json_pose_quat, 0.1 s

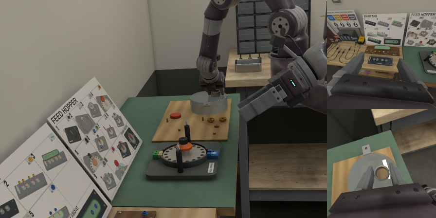R 211 -571 85, -31 -61 -73, -89 45 0, 46. L 399 348 339, 85 -14 -50, -29 -93 -23, 94. Base. Camera 699 1215 678, -13 -93 -33, -98 18 -10
{"right": {"position": [0.211, -0.571, 0.085], "rotation": [0.313, 0.487, -0.791, 0.195], "gripper": 0.046}, "left": {"position": [0.399, 0.348, 0.339], "rotation": [0.025, -0.845, 0.187, -0.500], "gripper": 0.094}, "base": [0.000, 0.000, 0.000]}

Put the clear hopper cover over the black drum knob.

{"right": {"rotation": [0.314, 0.486, -0.792, 0.195], "gripper": 0.029}}
